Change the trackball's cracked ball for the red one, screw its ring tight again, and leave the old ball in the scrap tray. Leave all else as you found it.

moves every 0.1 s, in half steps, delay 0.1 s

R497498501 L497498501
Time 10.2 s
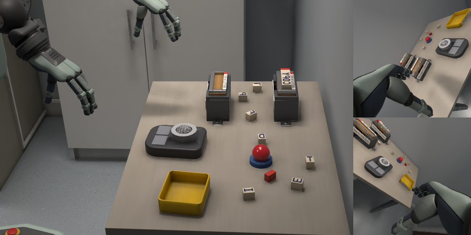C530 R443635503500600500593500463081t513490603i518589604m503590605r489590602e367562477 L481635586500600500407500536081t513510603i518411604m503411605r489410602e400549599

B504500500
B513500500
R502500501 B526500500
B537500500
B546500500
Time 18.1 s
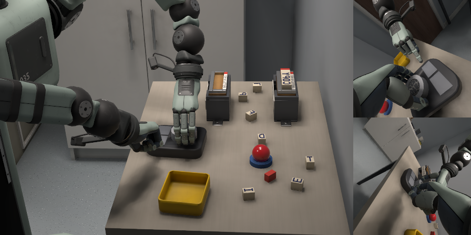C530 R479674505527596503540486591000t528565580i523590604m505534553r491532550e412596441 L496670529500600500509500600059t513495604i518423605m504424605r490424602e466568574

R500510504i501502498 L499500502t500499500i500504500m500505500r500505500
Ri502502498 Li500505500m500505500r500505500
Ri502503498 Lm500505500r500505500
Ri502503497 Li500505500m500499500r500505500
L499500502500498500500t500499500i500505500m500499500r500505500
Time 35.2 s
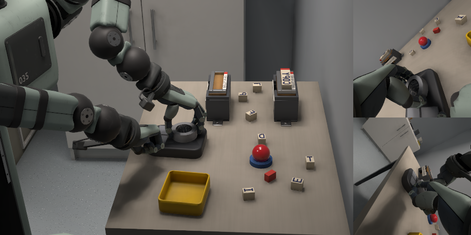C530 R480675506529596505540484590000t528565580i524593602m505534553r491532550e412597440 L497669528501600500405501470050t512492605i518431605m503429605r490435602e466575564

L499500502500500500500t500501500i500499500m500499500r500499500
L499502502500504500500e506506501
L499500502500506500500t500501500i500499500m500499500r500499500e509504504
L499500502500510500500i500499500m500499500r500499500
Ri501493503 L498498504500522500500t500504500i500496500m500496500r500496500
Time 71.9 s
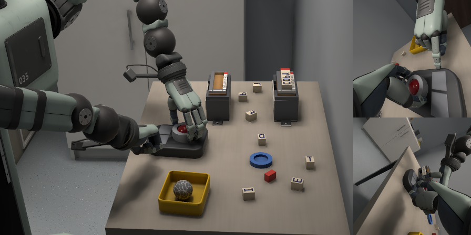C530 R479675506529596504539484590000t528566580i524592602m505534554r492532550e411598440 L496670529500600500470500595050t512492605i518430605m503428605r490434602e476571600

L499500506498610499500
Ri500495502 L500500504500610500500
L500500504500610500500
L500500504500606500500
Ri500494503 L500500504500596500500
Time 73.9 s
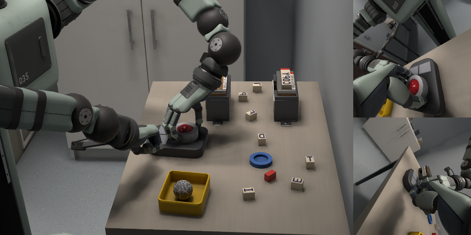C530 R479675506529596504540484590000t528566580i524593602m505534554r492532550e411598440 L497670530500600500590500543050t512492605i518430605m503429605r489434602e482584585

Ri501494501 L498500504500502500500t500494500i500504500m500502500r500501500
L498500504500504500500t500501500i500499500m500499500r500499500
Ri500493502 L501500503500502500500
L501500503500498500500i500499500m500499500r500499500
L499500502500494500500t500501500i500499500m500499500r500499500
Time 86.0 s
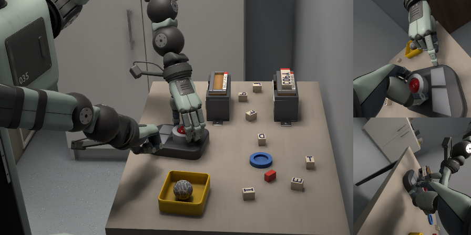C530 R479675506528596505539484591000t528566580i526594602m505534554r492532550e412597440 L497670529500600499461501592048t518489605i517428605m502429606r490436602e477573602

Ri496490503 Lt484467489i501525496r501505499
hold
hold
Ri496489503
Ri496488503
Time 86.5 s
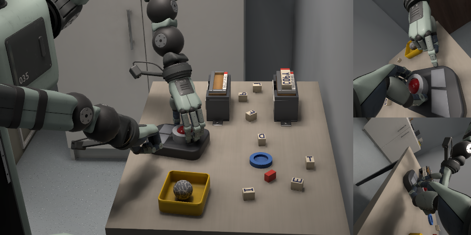C530 R479675506528596505539484591000t528566580i525594601m505534554r492532550e412597440 L497670529500600499461501592049t516490605i518428605m503428606r490435602e477573602

hold
Ri496487504 Lt493475495i500518498m502511498r501503499
Ri496488504 L498500508502502501500t496493500i500505500m501503500r500501500
L498500508502498501500t500501500i500499500m500499500r500499500
Ri496487504 L497500505500494500500
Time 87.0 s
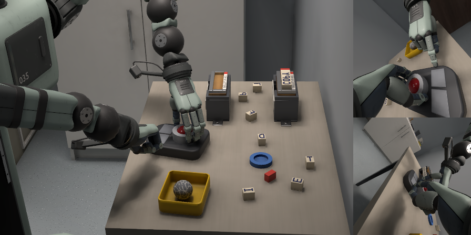C530 R479675506528596504539484591000t528566580i524593601m505534554r492532550e412597440 L497670529500600500460500591051t518490605i517426605m503427606r490434602e477572602

L497500505500492500500t499501500
L498500504502494501500t499501500i500501500m500501500r500499500
R501506494i497487504 L498496504502496501500t499504500i500498500m500498500r500497500
R497492487 L498478504t498508499i500494500m500494499r500491500
R491476478 L497454505500498500500t497511499i500490500m501490499r500486499
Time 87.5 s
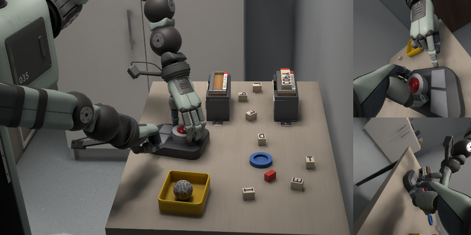C530 R479674505528596503540486591000t528566580i522584605m505534554r492532550e411597440 L497667530500600500455500589062t516496604i518421605m502422605r489427603e476571602

R481458466i499495501e455486487 L494432513501494498500t497511500i500489499m501489499r500486499
R475444456i502506498 L488422525501488498500t498511500i500492499m501490500r500488500
R475428456i503508498 L480424546500478500500t499509499
R480418463i503509497 L474430561500468500500r500495500
R484414470 L473438567500466500500r500497500e435466559
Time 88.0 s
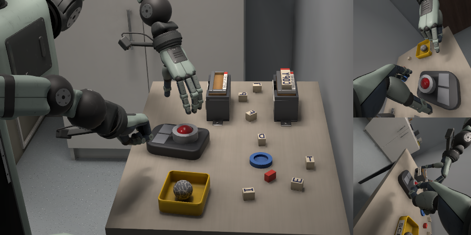C530 R474657494528596502540486590000t528566580i524590603m505534554r492532550e396592437 L492648540500600500440501580081t513510603i518411604m503410605r489412602e462559613

R485420472 L474444565500468500500e452484566
R488438479 L479456552502474501500e473500558
R493460488i500501500 L487470536502482501500e489506541
R498482495 L496486518e497504519
Le500502504
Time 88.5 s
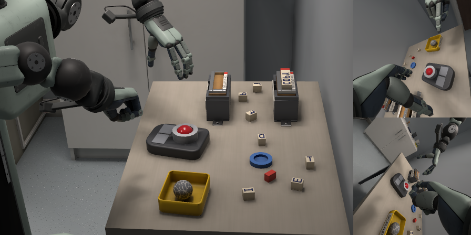C530 R472645490527596503540486590000t528566580i524592602m505534554r492532550e388589437 L488640549500600500427500569081t513510603i518412604m503410605r489410602e454558626

R500500500
hold
hold
L497500501
L496500500
hold
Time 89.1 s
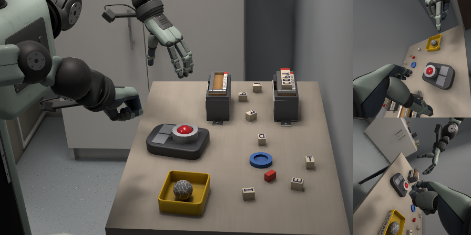C530 R472645490527596502540486590000t528566580i524592602m505534554r492532550e388589437 L488640549500600500427500569081t513510603i518412604m503410605r489410602e454558625

L497498501
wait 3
Rt499498502
Rt498485514i498499501m500498511r500498505
Rt493457526i495498502m499511536r499499524
Rt490435523i494497502m499539549r498527550
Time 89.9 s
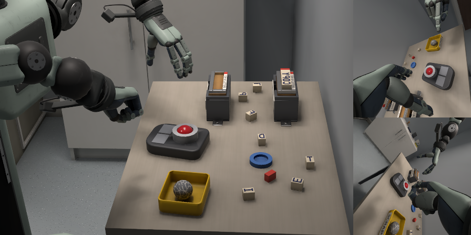C530 R472645490527596502540486590007t525544599i521592603m505534576r492528563e388589437 L488640549500600500427500569081t513510603i518412604m503410605r489410602e454558625

Rt488442512m499550539r498550547
Rt490457500m499543518r498559528
Rm500524502
Rm500514500
Rr500506499
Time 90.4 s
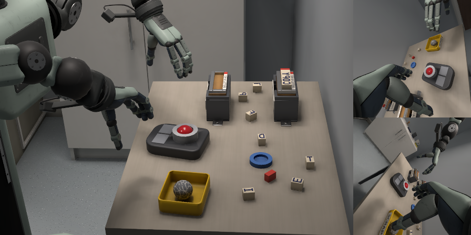C530 R472645490527596502540486590081t513490603i518590604m503587605r489588602e388589437 L488640549500600500427500569081t513510603i518412604m503410605r489410602e454558625

hold
hold
Rr500501500
hold
hold
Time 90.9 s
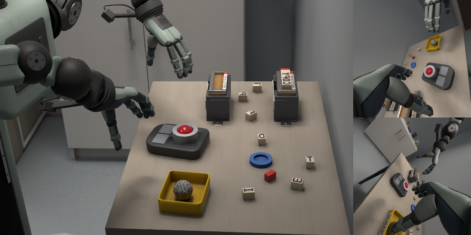C530 R472645490527596502540486590081t513490603i518590604m503590606r489590602e388589437 L488640549500600500427500569081t513510603i518412604m503410605r489410602e454558625

hold
hold
hold
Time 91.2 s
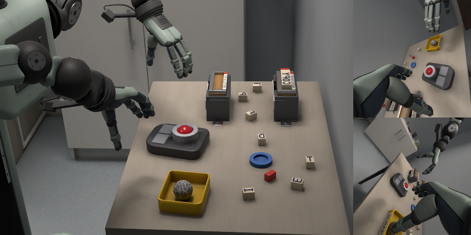C530 R472645490527596502540486590081t513490603i518590604m503590606r489590602e388589437 L488640549500600500427500569081t513510603i518412604m503410605r489410602e454558625

hold
hold
hold
hold
hold
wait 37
done
